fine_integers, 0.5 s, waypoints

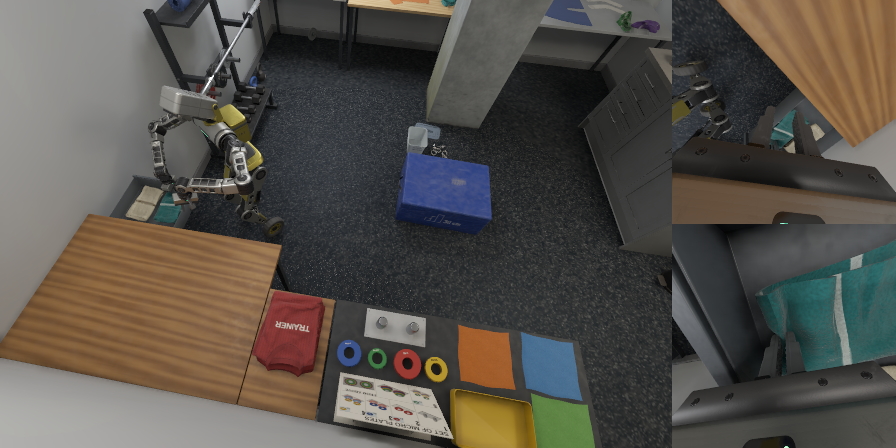R 429 -125 733, 4 3 -100, 76 65 5, 7. L 435 271 1011, 26 -16 -95, 91 -30 30, 26. Base. Camera 436 1407 2361, -34 -34 -87, -73 68 2
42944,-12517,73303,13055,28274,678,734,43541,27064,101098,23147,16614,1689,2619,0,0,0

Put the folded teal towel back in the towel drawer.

43069,-12246,73263,13120,28407,479,2434,43541,27065,101097,23147,16614,1687,2618,-2,0,-3
